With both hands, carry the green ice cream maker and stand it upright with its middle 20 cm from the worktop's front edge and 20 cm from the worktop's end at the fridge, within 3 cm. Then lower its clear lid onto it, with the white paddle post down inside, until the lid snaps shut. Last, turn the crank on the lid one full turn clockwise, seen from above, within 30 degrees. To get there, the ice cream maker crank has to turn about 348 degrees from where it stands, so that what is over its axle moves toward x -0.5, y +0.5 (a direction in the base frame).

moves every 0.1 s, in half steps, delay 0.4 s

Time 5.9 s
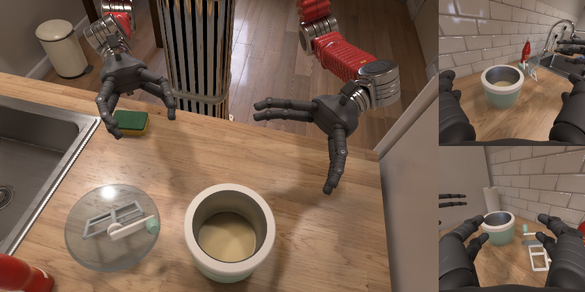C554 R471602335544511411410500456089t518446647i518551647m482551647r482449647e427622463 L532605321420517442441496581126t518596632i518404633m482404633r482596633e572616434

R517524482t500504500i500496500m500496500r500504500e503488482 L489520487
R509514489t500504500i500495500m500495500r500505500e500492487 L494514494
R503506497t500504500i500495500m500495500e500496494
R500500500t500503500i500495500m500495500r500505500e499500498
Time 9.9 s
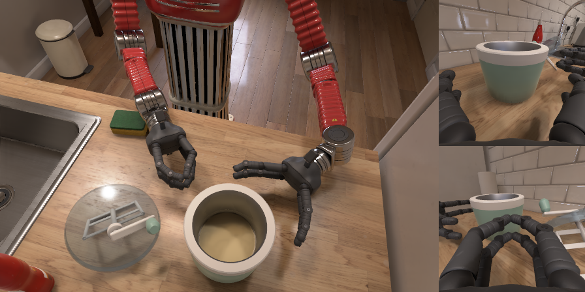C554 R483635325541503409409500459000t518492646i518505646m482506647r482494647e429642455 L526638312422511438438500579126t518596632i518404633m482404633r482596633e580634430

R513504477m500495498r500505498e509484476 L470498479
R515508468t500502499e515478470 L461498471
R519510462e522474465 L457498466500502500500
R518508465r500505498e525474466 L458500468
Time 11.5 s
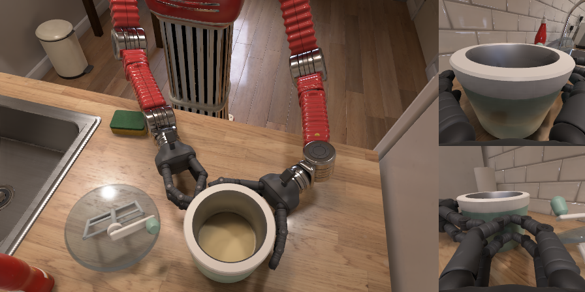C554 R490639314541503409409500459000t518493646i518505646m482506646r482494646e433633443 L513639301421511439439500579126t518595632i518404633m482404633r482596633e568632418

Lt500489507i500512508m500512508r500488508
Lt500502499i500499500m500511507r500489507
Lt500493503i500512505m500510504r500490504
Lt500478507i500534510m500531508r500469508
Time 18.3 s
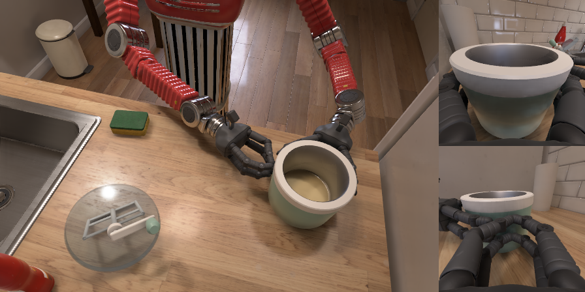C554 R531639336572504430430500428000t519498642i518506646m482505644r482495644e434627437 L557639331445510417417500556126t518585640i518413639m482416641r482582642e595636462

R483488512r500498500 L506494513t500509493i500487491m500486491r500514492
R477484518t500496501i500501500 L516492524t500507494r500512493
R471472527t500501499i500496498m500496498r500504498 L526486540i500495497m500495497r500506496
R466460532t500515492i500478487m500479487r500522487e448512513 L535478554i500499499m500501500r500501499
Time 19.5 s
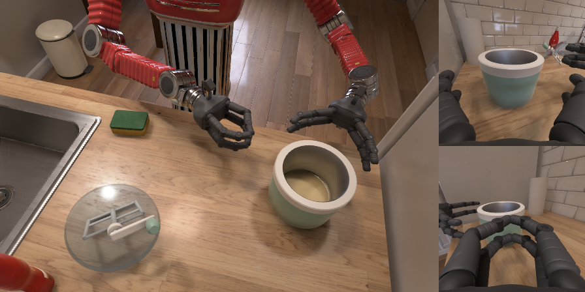C554 R518624347572504430430500428000t519493642i518503644m482505642r482495642e414631441 L567630347445511417417500556126t518597630i518404632m482404633r482597632e602631478

Rr500497501
Rt500510496i500486492m500486493r500515493
Rt500523488i500469477m500469479r500532479
Rt500528482i500462468m500461470r500539470
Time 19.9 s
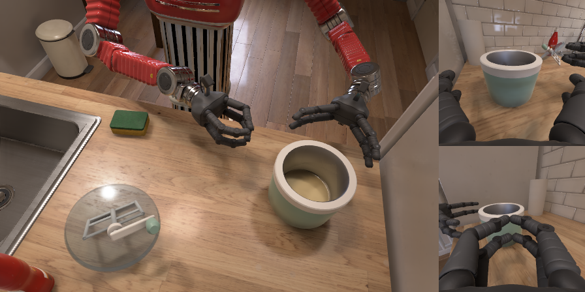C554 R517623347572504430430500428001t519489643i518506645m482509644r482491644e413631441 L568630348444511418417500556126t518597630i518404632m482404633r482597632e602631478

Rt500521487i500470477m500469478r500531478
Rt500514491i500478485m500477486r500522486
Rt500507496i500487492m500486493r500514493
Rt499500500i500496499m500496499r500504499
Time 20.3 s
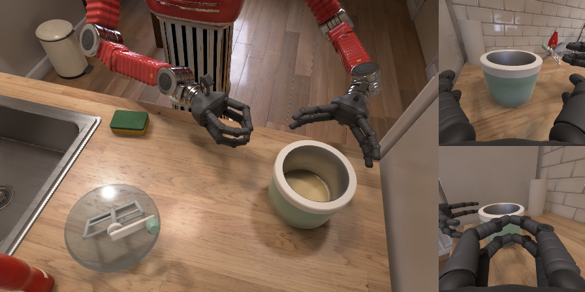C554 R517623347572504430430500428000t519493642i518502643m482505642r482495642e413631441 L568630348444511418417500556126t518597630i518404632m482404633r482597632e602631478

Rt500494502i500505502m500504502r500496502
Rm500504502r500496502
Rt500496501i500504502
Rt500509497i500488494m500488494r500512494
Rt500522489i500470480m500470481r500530481
Rt500530482i500461468m500462470r500538469
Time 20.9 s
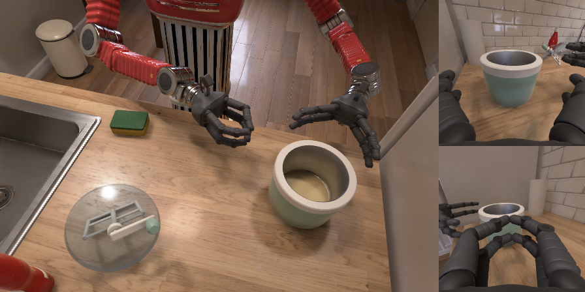C554 R517623347572504430430500428001t519488643i518506645m482508644r482492644e413631441 L568630348444511418417500556126t518597630i518404632m482404633r482597632e602631478

Rt500522486i500469476m500469477r500531476
Rt500515491i500477484m500477485r500523485
Rt500508495i500486491m500486492r500514492
Rt500501499i500495498m500496498r500505498
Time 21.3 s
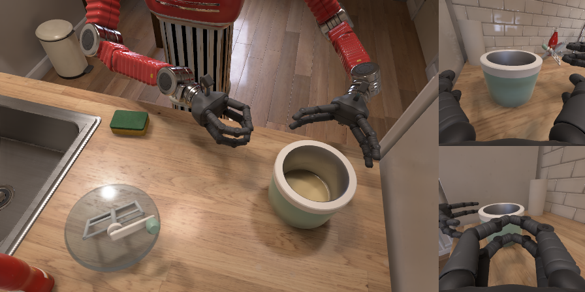C554 R517623347572504430430500428000t519493642i518502643m482505642r482495642e413631441 L568630348444511418417500556126t518597630i518404632m482404633r482597632e602631478

Rt500494502i500505502m500505502r500495502
Ri500505503
Ri500504502
Rt500509496i500488494m500488494r500512494
Rt500522488i500470479m500470481r500530481
Rt499530482i500461468m500461470r500539470
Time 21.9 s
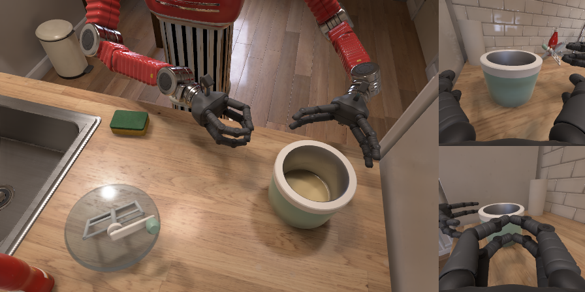C554 R517623347572504430430500428001t519488643i518506645m482508644r482492644e413631441 L568630348444511418417500556126t518597630i518404632m482404633r482597632e602631478

Rt499522487i500469477m500469478r500532478
Rt500515492i500477485m500477486r500523486
Rt500508496i500486492m500486493r500515493
Rt500501499i500495498m500495498r500505498
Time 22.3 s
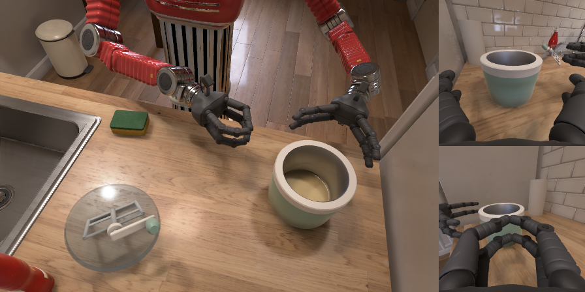C554 R517623347572504430430500428000t519493642i518502643m482504642r482495642e413631441 L568630348444511418417500556126t518597630i518404632m482404633r482597632e602631478

Rt500494502i500505502m500505502r500496502
Ri500505502r500496502
Ri500504502
Rt500508496i500488494m500488494r500512494
Rt500522488i500470480m500470481r500530480
Rt500530482i500461468m500462470r500538469
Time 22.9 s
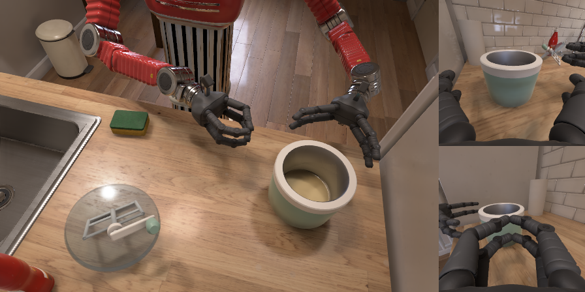C554 R517623347572504430430500428001t519488644i518506644m482508644r482492644e413631441 L568630348444511418417500556126t518597630i518404632m482404633r482597632e602631478

Rt500523486i500468475m500468476r500532475
Rt500516491i500476484m500477485r500524484
Rt500509495i500484491m500485492r500516491
Rt500502499i500493497m500494498r500507497
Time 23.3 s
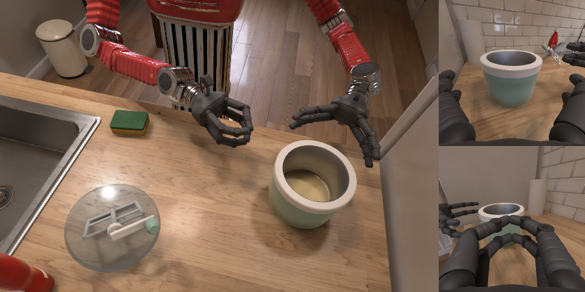C554 R517623347572504430430500428000t519493642i518502643m482504642r482495642e413631441 L568630348444511418417500556126t518597630i518404632m482404633r482597632e602631478

Rt500495502i500503502m500504503r500497502
Rt500495501i500505502m500505502r500496502
Rt500496501i500505502
Rt500507497i500491495m500490495r500510495
Rt500521490i500472482m500472483r500528483
Rt500530482i500461468m500461470r500539469
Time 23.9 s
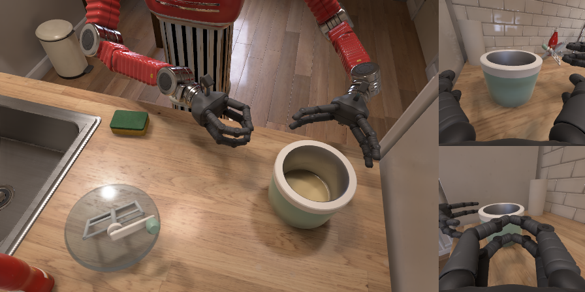C554 R517623347572504430430500428000t519490643i518504644m482507643r482493644e413631441 L568630348444511418417500556126t518597630i518404632m482404633r482597632e602631478

Rt500523486i500469476m500468477r500533476
Rt500516491i500476484m500476485r500524484
Rt500509495i500485491m500485492r500516491
Rt500502499i500494497m500494497r500506497
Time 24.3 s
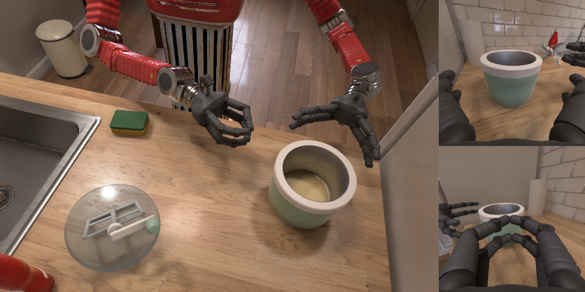C554 R517623347572504430430500428000t519492642i518502643m482505642r482495643e413631441 L568630348444511418417500556126t518597630i518404632m482404633r482597632e602631478

Rt500495502i500504502m500504502r500496502
Rt500494502i500505503m500505502r500496502
Ri500504502
Rt500507497i500490495m500490495r500511495
Rt500521489i500472481m500472482r500528482
Rt500530481i500461468m500461470r500539469
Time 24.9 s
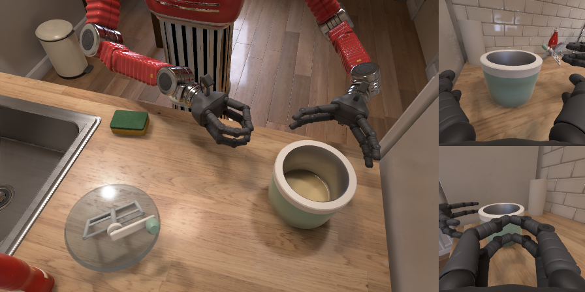C554 R517623347572504430430500428000t519490644i518504644m482507643r482493644e413631441 L568630348444511418417500556126t518597630i518404632m482404633r482597632e602631478

Rt500523486i500469476m500467477r500532476
Rt500516491i500477485m500476485r500524485
Rt500509495i500485492m500485492r500516492
Rt500502499i500495498m500494498r500506498
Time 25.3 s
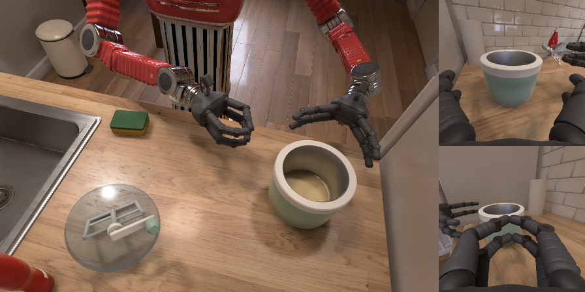C554 R517623347572504430430500428000t519492643i518502643m482505642r482495642e413631441 L568630348444511418417500556126t518597630i518404632m482404633r482597632e602631478

Rt500495502i500505503m500504503r500497502
Rt500495502m500504502r500496502
Ri500505502m500504501
Rt500504499i500496498m500495498r500505498
Rt500518491i500476485m500476486r500524486
Rt500529482i500462470m500462472r500538471
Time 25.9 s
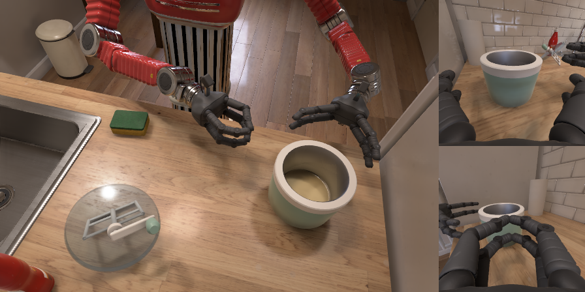C554 R517623347572504430430500428000t519489644i518504644m482507644r482493644e413631441 L568630348444511418417500556126t518597630i518404632m482404633r482597632e602631478

Ri500466473
Rt499518489i500474482m500473482r500527481
Rt499511494i500483489m500482489r500518489
Rt500504498i500492496m500491495r500509495
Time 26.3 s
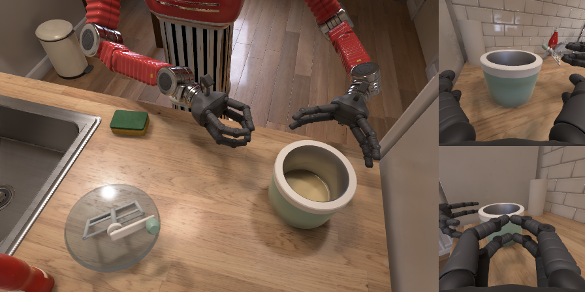C554 R517623347572504430430500428000t519492643i518502643m482505643r482495643e413631441 L568630348444511418417500556126t518597630i518404632m482404633r482597632e602631478

Rt500497501i500501501m500501500r500499500
Rt500495502i500505503m500505502r500496502
hold
Rt500501499i500498499m500497499r500503499
Rt500516491i500478485m500477486r500523486
Rt500528483i500463471m500463472r500537472
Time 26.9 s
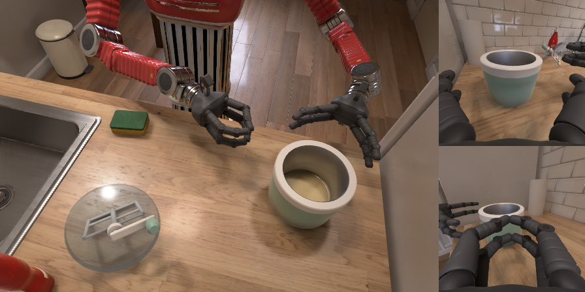C554 R517623347572504430430500428000t519489644i518504644m482507643r482493644e413631441 L568630348444511418417500556126t518597630i518404632m482404633r482597632e602631478

Ri500467473r500534473
Rt500517490i500476483m500474483r500526482
Rt500510494i500484490m500483490r500518489
Rt500503498i500493496m500492496r500508496
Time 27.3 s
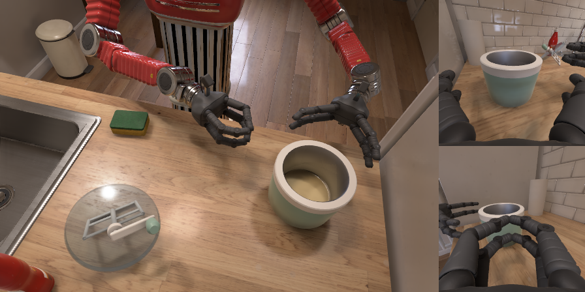C554 R517623347572504430430500428000t518492642i518502642m482505642r482495642e413631441 L568630348444511418417500556126t518597630i518404632m482404633r482597632e602631478

Rt500497501i500502502m500502501r500499501
Rt500494502i500506503m500505502r500495502
Rm500504502r500496502
Rt500502500i500497499m500497499r500503499
Rt500518492i500477486m500478487r500523487
Rt500529483i500463471m500463473r500537472
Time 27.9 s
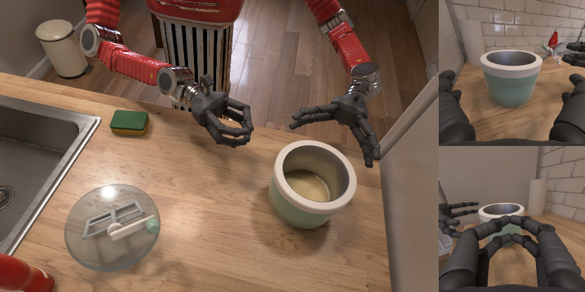C554 R517623347572504430430500428000t518489643i518504644m482507643r482493643e413631441 L568630348444511418417500556126t518597630i518404632m482404633r482597632e602631478

Ri500467473m500466474
Rt500518489i500475482m500475483r500526482
Rt500511494i500483490m500483491r500517490
Rt500504498i500492496m500492496r500508496
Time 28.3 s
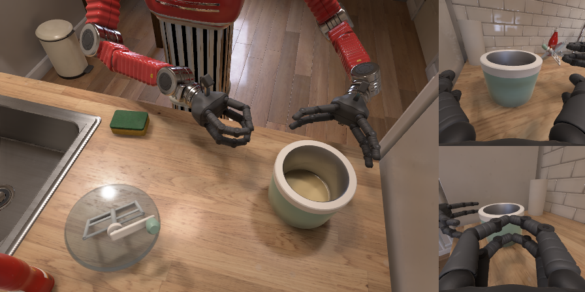C554 R517623347572504430430500428000t518492642i518502642m482505642r482495642e413631441 L568630348444511418417500556126t518597630i518404632m482404633r482597632e602631478

Rt500497501i500502501m500502501r500499501
Rt500495502i500506503m500505503r500496502
hold
Rt500500501i500500501m500501501r500499501
Rt500515493i500480488m500481489r500519489
Rt500527485i500464474m500465475r500535475
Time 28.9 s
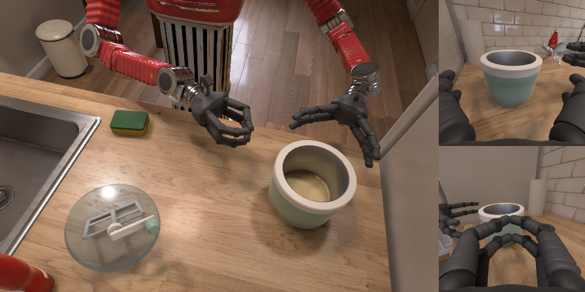C554 R517623347572504430430500428000t518489643i518504644m482507643r482493643e413631441 L568630348444511418417500556126t518597630i518404632m482404633r482597632e602631478

Rt500528481i500464469m500463470r500537470
Rt500523485i500469475m500469476r500531476
Rt500516490i500476483m500477484r500524484
Rt500509494i500485491m500485491r500515491
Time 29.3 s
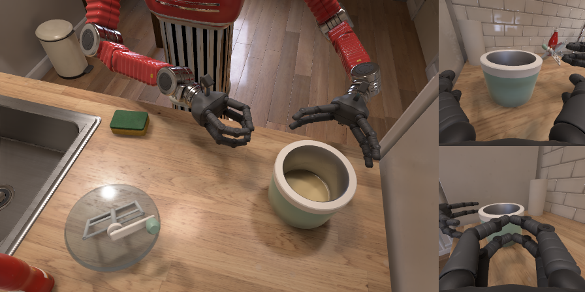C554 R517623347572504430430500428000t518492643i518502643m482505642r482495642e413631441 L568630348444511418417500556126t518597630i518404632m482404633r482597632e602631478

Rt500502498i500494497m500494497r500506497
Rt500495501i500504502m500504502r500496502
Rt500495502i500506503m500505503r500495503
Rr500496502
Rt500508497i500489495m500488495r500512495
Rt500522488i500471480m500470480r500530480
Rt500530481i500461468m500461469r500539469
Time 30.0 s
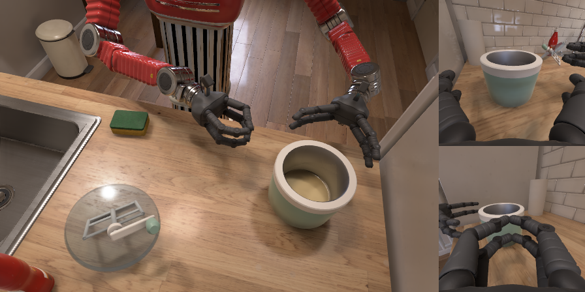C554 R517623347572504430430500428001t518488643i518505644m482508643r482492643e413631441 L568630348444511418417500556126t518597630i518404632m482404633r482597632e602631478

Rt500522487i500470477m500468477r500532477
Rt500515492i500478486m500477486r500523486
Rt500508496i500487493m500486493r500514493
Rt500501499i500496498m500495498r500505498
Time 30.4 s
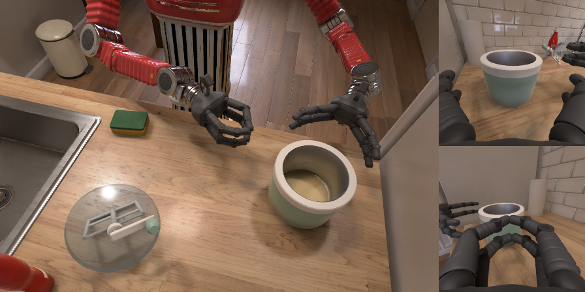C554 R517623347572504430430500428000t518493642i518502642m482505642r482495642e413631441 L568630348444511418417500556126t518597630i518404632m482404633r482597632e602631478

Rt500495502i500505503m500504502r500496502
Rt500495502i500505503m500504502r500496502
hold
Rt500504499i500495498m500495498r500505498
Rt500518491i500476485m500476486r500524486
Rt500529483i500463470m500463472r500537472
Rt500526483i500466471m500465472r500535472
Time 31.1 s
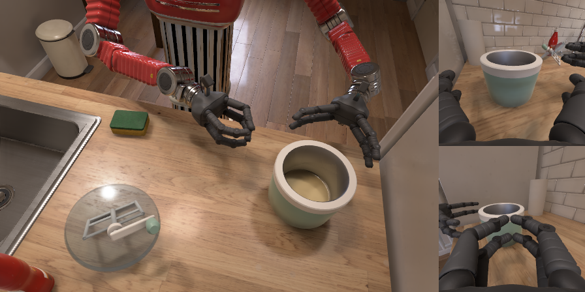C554 R517623347572504430430500428004t518487644i518507645m482509644r482491644e413631441 L568630348444511418417500556126t518597630i518404632m482404633r482597632e602631478

Rt500519489i500474481m500473481r500527481
Rt500512493i500482489m500481489r500519489
Rt500505497i500491495m500490495r500510495
Rt500498500i500500501m500500501r500500501
Rt500494501i500505502m500504502r500495502
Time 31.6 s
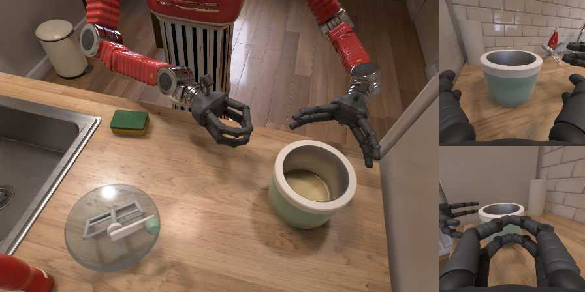C554 R517623347572504430430500428000t518492643i518503643m482505642r482495642e413631441 L568630348444511418417500556126t518597630i518404632m482404633r482597632e602631478

Rt500495502m500504502
Rt500501499i500498498m500497498r500503498
Rt500516492i500479486m500478486r500522486
Rt500528483i500464472m500463472r500537473
Rt500526484i500467473m500465472r500535473
Rt500518489i500475482m500473481r500527482
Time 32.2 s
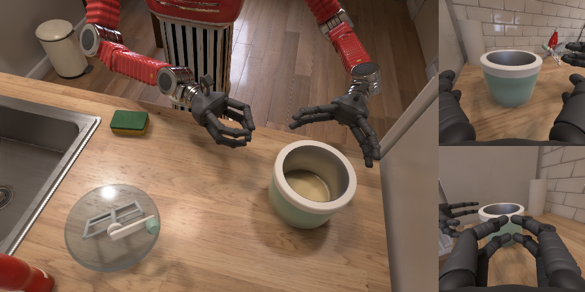C554 R517623347572504430430500428003t518487644i518506644m482508644r482491644e413631441 L568630348444511418417500556126t518597630i518404632m482404633r482597632e602631478

Rt500512494i500483490m500481489r500518490
Rt500505497i500491496m500490495r500509495
Rt500498501i500501502m500500501r500500501
Rt500494502i500506504m500505503r500495503
Ri500506503
Rt500502499i500497498m500496498r500504498
Rt500517491i500477484m500476485r500524485
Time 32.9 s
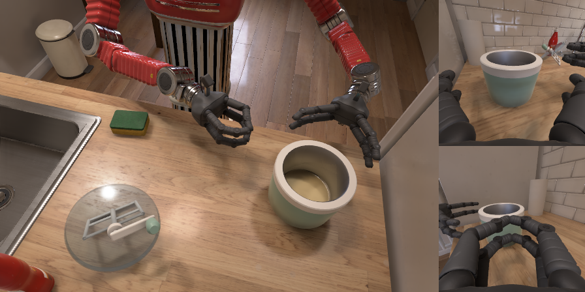C554 R517623347572504430430500428000t518491642i518503643m482506642r482494642e413631441 L568630348444511418417500556126t518597630i518404632m482404633r482597632e602631478

Rt500529482i500462469m500462470r500538470
Rt500525484i500467473m500465472r500535472
Rt500518490i500475483m500473482r500527482
Rt500511494i500483490m500481489r500518489
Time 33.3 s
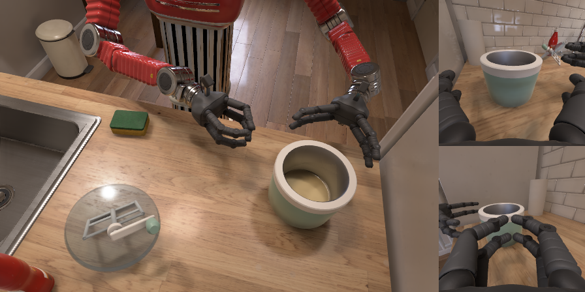C554 R517623347572504430430500428000t518491642i518503642m482506643r482494642e413631441 L568630348444511418417500556126t518597630i518404632m482404633r482597632e602631478

Rt500504497i500492496m500490495r500509495
Rt500497501i500501502m500500501r500500501
Rt500494503i500506504m500505503r500495503
Rt500495502
Rt500505499i500494497m500494497r500506497
Rt500520490i500474483m500475484r500525484
Rt500531481i500461468m500461469r500539469
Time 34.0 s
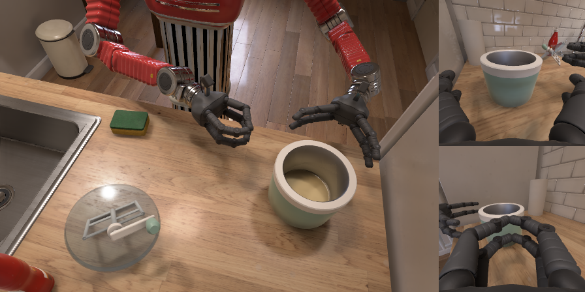C554 R517623347572504430430500428000t518490642i518503643m482506643r482494643e413631441 L568630348444511418417500556126t518597630i518404632m482404633r482597632e602631478

Rt500524485i500468475m500467475r500533476
Rt500517490i500476483m500475484r500524484
Rt500510494i500484490m500484490r500516491
Rt500503498i500493497m500493497r500507497
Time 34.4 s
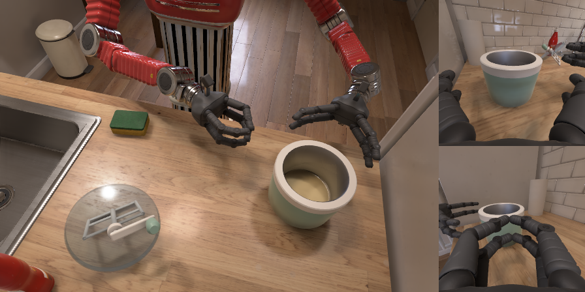C554 R517623347572504430430500428000t518492643i518502642m482505642r482495642e413631441 L568630348444511418417500556126t518597630i518404632m482404633r482597632e602631478

Rt500496501i500503502m500502502r500497502
Rt500495502i500506503m500504503r500495503
Rm500504502
Rt500505498i500493497m500493496r500507497
Rt500520490i500474483m500474483r500526484
Rt500530481i500461468m500462469r500538469
Rt500524486i500468475m500468476r500532476
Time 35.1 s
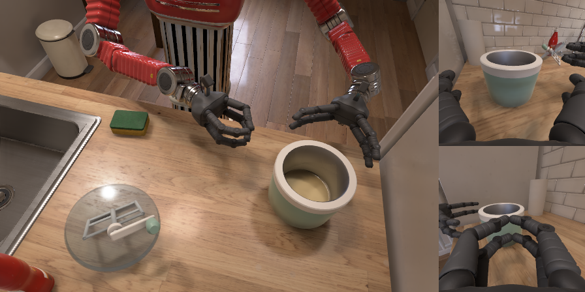C554 R517623347572504430430500428002t518488644i518506644m482508644r482492644e413631441 L568630348444511418417500556126t518597630i518404632m482404633r482597632e602631478

Rt500516491i500476484m500476485r500524485
Rt500509495i500485491m500485492r500515492
Rt500503499i500494497m500494498r500506498
Rt500496501i500504502m500504502r500496502
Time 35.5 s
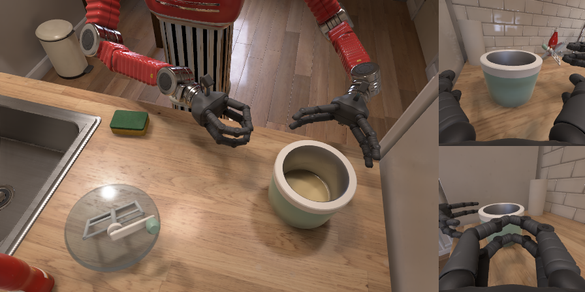C554 R517623347572504430430500428000t518492642i518502643m482505642r482495642e413631441 L568630348444511418417500556126t518597630i518404632m482404633r482597632e602631478

Rt500495502i500505503m500505503r500495503
Rm500504502r500496502
Rt500505498i500492496m500492496r500508496
Rt500520490i500474483m500473484r500527483
Rt500530481i500461468m500461470r500540469
Rt500524485i500468475m500467476r500533476
Rt500516490i500476483m500475484r500525484
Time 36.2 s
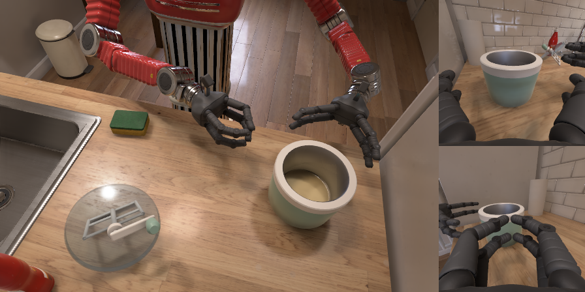C554 R517623347572504430430500428003t518487644i518507645m482509644r482491645e413631441 L568630348444511418417500556126t518597630i518404632m482404633r482597632e602631478

Rt500509495i500484491m500484491r500516491
Rt500503498i500494497m500493497r500507497
Rt500496502i500504502m500503502r500497502
Rt500495502i500506503m500505502r500496502
hold
Rt500505497i500492496m500492496r500508496
Rt500520490i500473483m500473484r500526484
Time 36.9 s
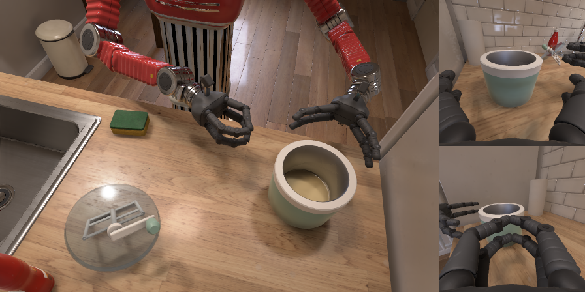C554 R517623347572504430430500428000t518491643i518503643m482506642r482494643e413631441 L568630348444511418417500556126t518597630i518404632m482404633r482597632e602631478

Rt500530481i500461468m500461470r500539470
Rt500525484i500467473m500465473r500535473
Rt500518489i500474481m500473482r500527481
Rt500511494i500482489m500481489r500519489
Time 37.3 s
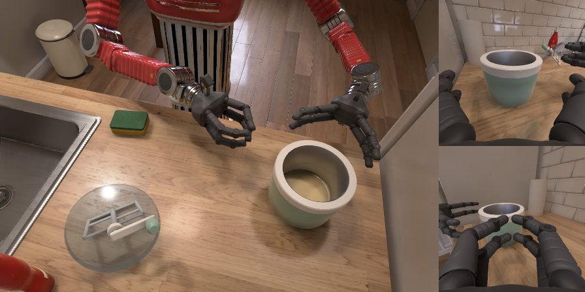C554 R517623347572504430430500428000t518490643i518504643m482507643r482494643e413631441 L568630348444511418417500556126t518597630i518404632m482404633r482597632e602631478

Rt500504498i500491495m500490495r500510495
Rt500497501i500501501m500500501r500500501
Rt500494502i500505503m500505502r500495502
Ri500505503
Rt500499500i500502501m500501500r500499500
Rt500514493i500481488m500481489r500519489
Rt500527485i500465473m500465475r500535475
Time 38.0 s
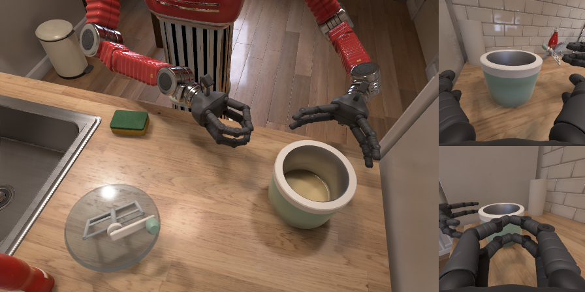C554 R517623347572504430430500428000t518490643i518504643m482506643r482494643e413631441 L568630348444511418417500556126t518597630i518404632m482404633r482597632e602631478

Rt500527483i500464470m500464471r500537471
Rt500520488i500472479m500471480r500529479
R500494500t500513492i500480487m500480487r500521487 L501494502
R500484500t500506497i500489494m500488494r500512494e511498509 L501484502e489498499
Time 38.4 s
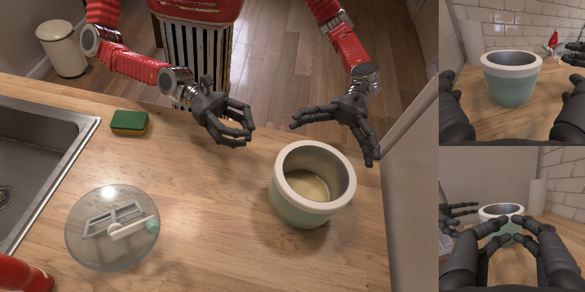C554 R517623347572504430430500428000t518491642i518502643m482505642r482495642e413631441 L568630348444511418417500556126t518597630i518404632m482404633r482597632e602631478

R500470500t500499500i500498499m500498499r500502499e518488517 L501470502e485488499
R501456502t500494502i500506503m500505503r500495503e521476518 L500456500e487474498
R501446502498500501500e518470517 L500446500e495462497
R501444502e518466515 L500444500e497458497
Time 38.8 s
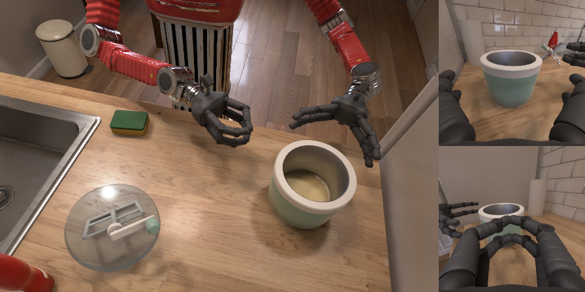C554 R517622347572504430430500428000t518492642i518502642m482505642r482495642e414631441 L568629348444511418417500556126t518597630i518404632m482404633r482597632e601631478

R501450502t500506498i500492496m500491496r500509496e515466512 L499450503e496460499
R498452501t500520490i500473483m500473483r500527483e512464511 L499452503e494462500
R498456501t500530482i500461468m500460469r500540469e512464511 L501456502e496462499
R500456500t500524485i500468475m500466475r500534474e511462509 L500456500e496460499
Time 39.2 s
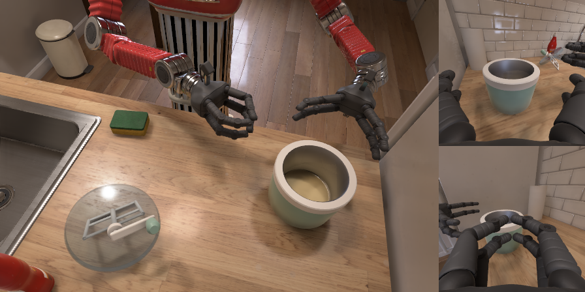C554 R518613347572504431431499428005t518487644i518508645m482509644r482491645e418625444 L568619348444511417417500556126t518597630i518404632m482404633r482597632e600624478

R503454501t500517490i500476483m500475483r500526483e512462511 L500454500e496460499
R501456502t500510495i500484491m500483491r500517491e512464511 L501456502e494462500
R499454503t500503498i500493497m500492496r500508496e515466512 L501454502e496460499
R498456501t500496501i500503502m500502501r500498501e517466513 L500456500e496462499
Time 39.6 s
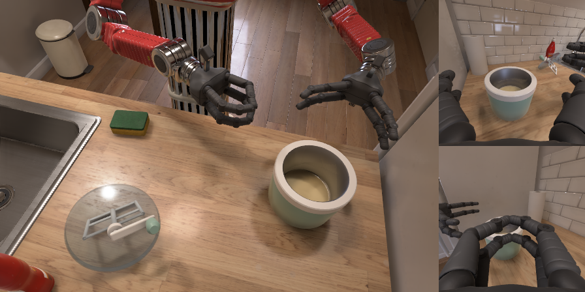C554 R517603347572504431431500428000t518493642i518502642m482505642r482495642e420617446 L568610348444511418417500556126t518597630i518404632m482404633r482597632e599615478

R501466502t500495502i500506503m500505502r500496502e517466513 L500464500e491464499
R500480500t500496502r500496502e515476514 L501480502e489478499
Rt500504499i500495498m500495498r500505498
R500498500t500519491i500475484m500476485r500524485
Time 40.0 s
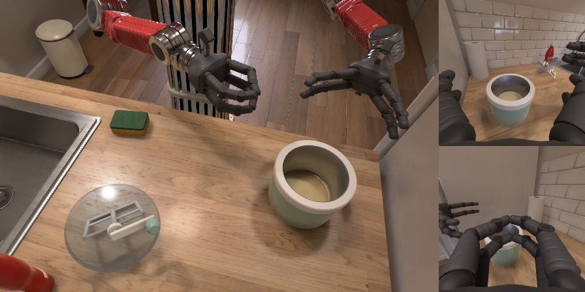C554 R517594347572504431431500428000t518491643i518503643m482506643r482494643e423610449 L568601348444511418417500556126t518597630i518404632m482404633r482597632e598607478

Rt500529482i500461469m500462471r500538470 L500496500
Rt500524485i500467474m500467475r500533474
Rt500517490i500475483m500475484r500525483
Rt500510494i500484490m500484491r500516490
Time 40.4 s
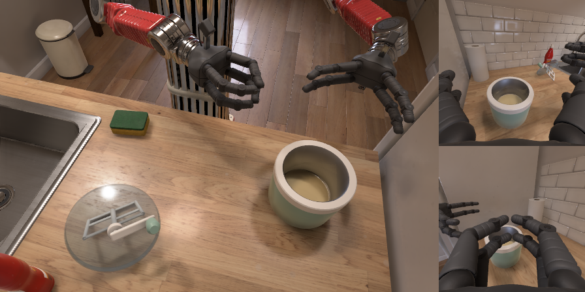C554 R517593347572504431431500428000t518491643i518503643m482506642r482494643e425607450 L568599348444511418417500556126t518597630i518404632m482404633r482597632e596604478

Rt500503498i500493496m500493497r500507496
Rt500496501i500503502m500503502r500498502
Rt500495502i500505503m500506503r500496503
Rm500505502
Rt500499501i500502501m500501501r500499501
Rt500514494i500481489m500481490r500519489
